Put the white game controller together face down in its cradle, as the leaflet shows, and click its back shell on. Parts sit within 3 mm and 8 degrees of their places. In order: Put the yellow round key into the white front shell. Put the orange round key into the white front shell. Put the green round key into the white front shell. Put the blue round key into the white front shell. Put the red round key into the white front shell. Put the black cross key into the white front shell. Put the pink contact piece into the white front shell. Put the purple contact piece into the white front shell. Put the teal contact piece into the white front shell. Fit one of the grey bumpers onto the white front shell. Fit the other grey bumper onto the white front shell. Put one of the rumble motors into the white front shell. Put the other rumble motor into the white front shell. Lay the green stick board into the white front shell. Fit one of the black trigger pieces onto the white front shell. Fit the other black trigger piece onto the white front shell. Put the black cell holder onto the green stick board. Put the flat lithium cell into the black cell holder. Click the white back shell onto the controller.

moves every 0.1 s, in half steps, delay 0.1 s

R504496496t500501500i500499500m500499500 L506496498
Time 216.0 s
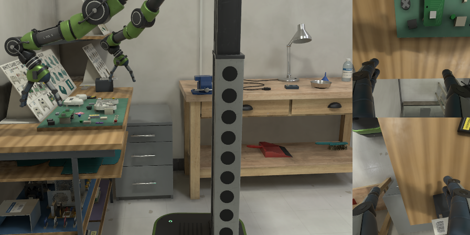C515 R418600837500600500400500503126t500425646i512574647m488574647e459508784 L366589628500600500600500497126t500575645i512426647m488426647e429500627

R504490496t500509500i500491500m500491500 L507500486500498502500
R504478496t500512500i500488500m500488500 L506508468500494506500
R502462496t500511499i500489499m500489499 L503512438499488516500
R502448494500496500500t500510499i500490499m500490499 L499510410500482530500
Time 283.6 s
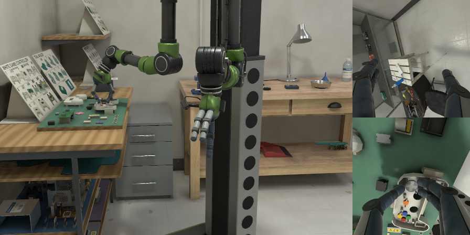C515 R409608730500600500594500535025t500478645i512520647m488520647e493556683 L520590501483581444526559577126t500575645i512426647m488426647e550556598

R502464500
R502472500t500499500
R502486500
hold
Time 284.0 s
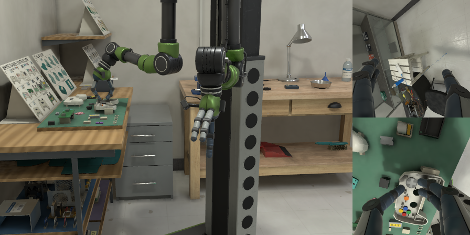C515 R409604730500600500594500535026t500478645i512521647m488521647e492556683 L520590501483581444526559577126t500575645i512426647m488426647e550556598

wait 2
Ri500501500m500501500
Rt500493502i500508502m500508502
Rt500476505i500525504m500524504
Rt500460503i500541502m500541502
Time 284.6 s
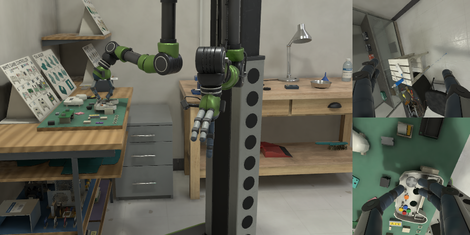C515 R409603730500600500594500535030t500476646i512523647m488523647e492556683 L520590501483581444526559577126t500575645i512426647m488426647e550556598

Rt500461499i500541498m500541498
Rt500471495i500529495m500529495
hold
Ri500506498m500506498
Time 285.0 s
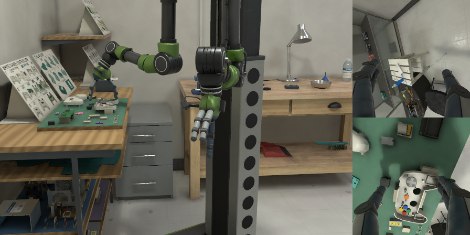C515 R409603730500600500594500535119t500432648i512568648m488568648e492556683 L520590501483581444526559577126t500575645i512426647m488426647e550556598

hold
Rt500504500i500495500m500496500
R500496500t500512500i500487500m500488500
R498492496t500512500i500488500m500488500
R494488492500498500500t500511500i500489500m500489500
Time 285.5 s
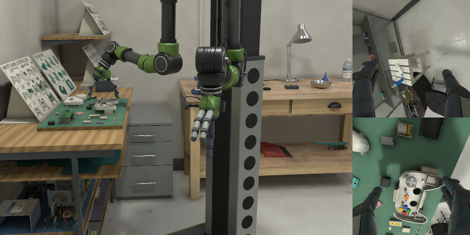C515 R409603730500600500594500535119t500431646i512567647m488567647e492556683 L520590501483581444526559577126t500575645i512426647m488426647e550556598

R491488487500496500500t500511500i500488500m500489500
R487490483500494500500t500511500i500488500m500489500
R485492479500492500500t500510500i500489500m500489500
R481492475498490500500t500510498i500488495m500489497
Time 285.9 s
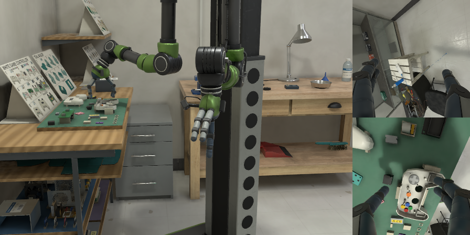C515 R407601728500600500593500537089t500446646i512552647m488553647e492556683 L520590501483581444526559577126t500575645i512426647m488426647e550556598

R477494471498488500500t500511493i500488490m500489492
R474494467500486500500t500512488i500487485m500487486
R470496462500484500500t500512486i500489489m500488487
R468496458500482500500t500511490i500497494m500491492
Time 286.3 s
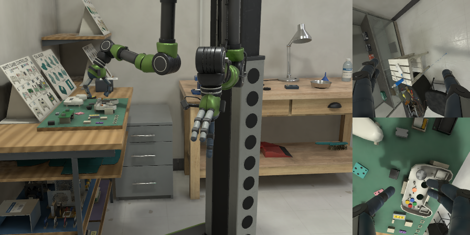C515 R403600723501600500590500543059t500460639i512535637m488537639e490556684 L520590501483581444526559577126t500575645i512426647m488426647e550556598

R466498458500480500500t500504495i500497498m500497497
R466498456500480502500t500503498m500498499
R466498456498478502500t500500499i500496499m500497499
R466500456498478502500t500503499i500496499m500496499
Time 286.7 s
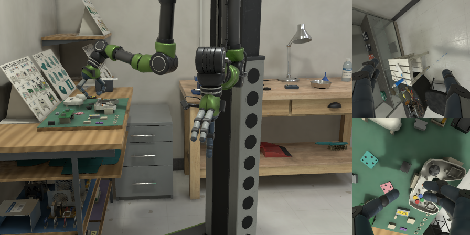C515 R398600716501600500585499552043t500469630i512529631m488529631e488556686 L520590501483581444526559577126t500575645i512426647m488426647e550556598

R466500456498478500500t500501500i500499500m500499500
R466502454500480500500m500501500
R466504456500482500500
R466508458500484500500i500501500
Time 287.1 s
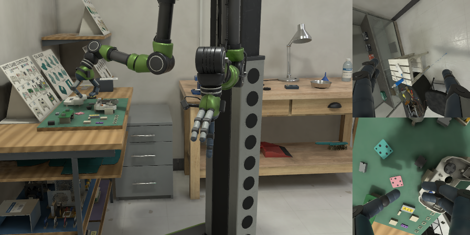C515 R392600709501600500578499563039t500471629i512527630m488527630e484556687 L520590501483581444526559577126t500575645i512426647m488426647e550556598

R470514460498486500500
R476522469498488502500
R485530479
R495536490500496502500
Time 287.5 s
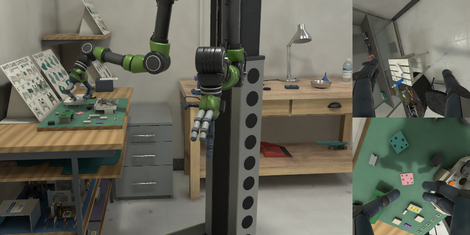C515 R386603702501600500572499569040t500471629i512528630m488528630e480556688 L520590501483581444526559577126t500575645i512426647m488426647e550556598

R500536498
R502534500
R502528500
R502526500
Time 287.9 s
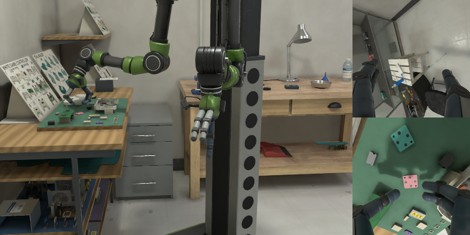C515 R385609701500600500571500570040t500471629i512528630m488528630e480556687 L520590501483581444526559577126t500575645i512426647m488426647e550556598

R502522500
R502518500
R502512500
hold
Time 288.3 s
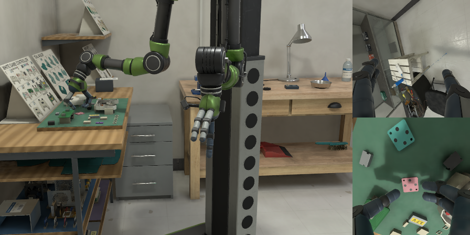C515 R385613701500600500571500570040t500471629i512528630m488528630e480556687 L520590501483581444526559577126t500575645i512426647m488426647e550556598

hold
hold
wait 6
R502504500
R502510500500498500500
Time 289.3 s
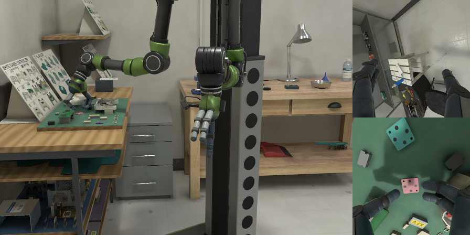C515 R385614701500600500571500570040t500471629i512528630m488528630e480556687 L520590501483581444526559577126t500575645i512426647m488426647e550556598

R502516500
R502518502
R502518502
R502514502
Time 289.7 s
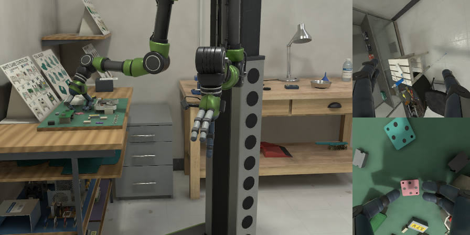C515 R385616701500600500570500571040t500471629i512528630m488528630e480556687 L520590501483581444526559577126t500575645i512426647m488426647e550556598

R502508500
hold
hold
R502500500
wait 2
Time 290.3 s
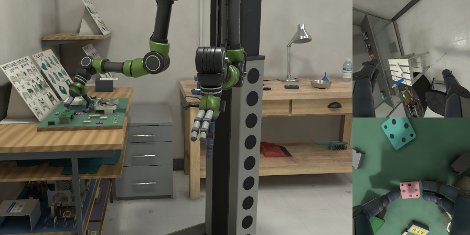C515 R385618701500600500570500571040t500471629i512528630m488528630e479556687 L520590501483581444526559577126t500575645i512426647m488426647e550556598

Rt500505500i500495500m500495500
hold
Rt500505500i500495500
Rt500505500i500495500m500495500
Rt500505500i500495500
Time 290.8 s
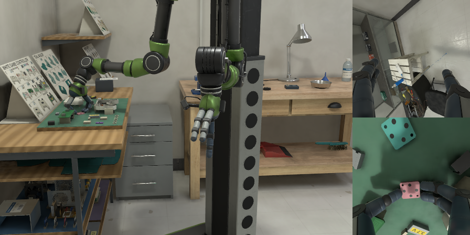C515 R385618701500600500570500571031t500476629i512523630m488523630e479556687 L520590501483581444526559577126t500575645i512426647m488426647e550556598

Rt500500501i500501500m500495500
Rt500501500i500499500m500499500
Rt500502499i500498499m500498499
R502492500
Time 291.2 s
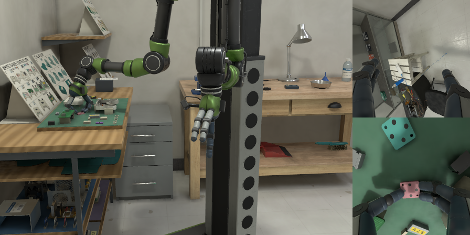C515 R385618701500600500570500571026t500479629i512522631m488521631e479555687 L520590501483581444526559577126t500575645i512426647m488426647e550556598

R502476500500504500500t500503499i500497499m500497499
R508450508500512500500
R517426521500524500500
R536420542500540500500
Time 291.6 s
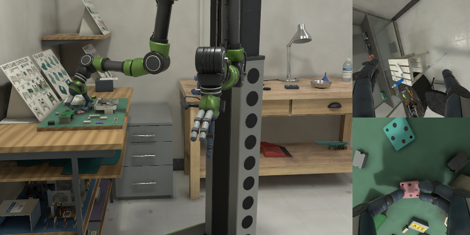C515 R385615701500600500572500570025t500479629i512521631m488521631e480556687 L520590501483581444526559577126t500575645i512426647m488426647e550556598

R559430567500554500500
R576452586500566500500
R585474599500572500500
R587492601500568498500
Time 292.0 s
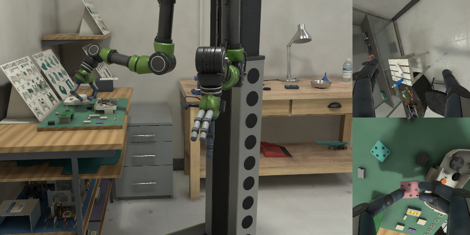C515 R393603711500600499588500548025t500479629i512521631m488521631e487556685 L520590501483581444526559577126t500575645i512426647m488426647e550556598

R583508598502560498500
R570522580502546498500
R547534555502530500500
R527534529502516500500
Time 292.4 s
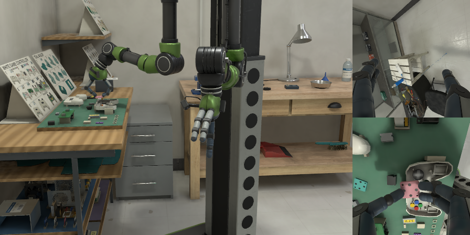C515 R406603726500600499599500514025t500479629i512521631m488521631e495556681 L520590501483581444526559577126t500575645i512426647m488426647e550556598

hold
hold
hold
hold
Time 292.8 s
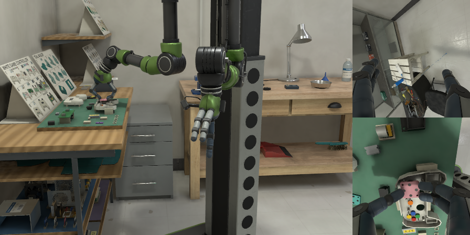C515 R409608730500600500600500507025t500479629i512521631m488521631e496556680 L520590501483581444526559577126t500575645i512426647m488426647e550556598

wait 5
R500504500
R500508500
R500510500
R502510500500502500500
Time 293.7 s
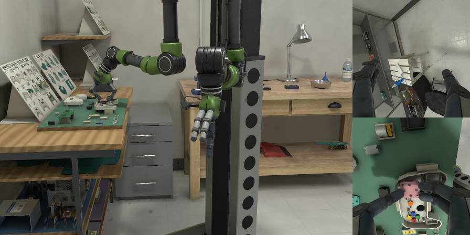C515 R409608730500600500600500507025t500479629i512521631m488521631e496556680 L520590501483581444526559577126t500575645i512426647m488426647e550556598

R502506500
hold
hold
hold
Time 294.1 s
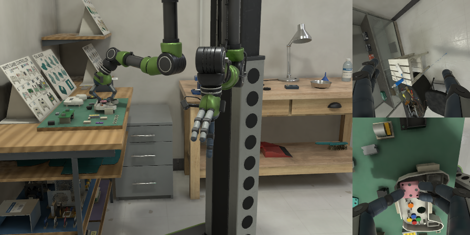C515 R409610730500600500600500506025t500479629i512521631m488521631e496556680 L520590501483581444526559577126t500575645i512426647m488426647e550556598

Rt500502499i500499500m500499500
Rt500500501i500499500m500499500
Rt500498500i500502500m500502500
Rt500497500i500503500m500503500
Rt500496500m500504500
Ri500502500
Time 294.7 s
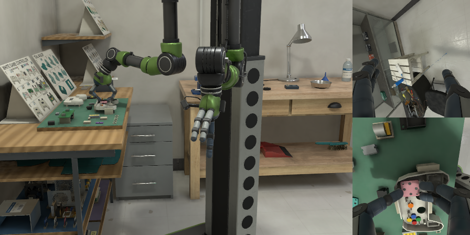C515 R409610730500600500600500506029t500476629i512523631m488523631e496556680 L520590501483581444526559577126t500575645i512426647m488426647e550556598

hold
hold
R502496500
R502488500
R502484500
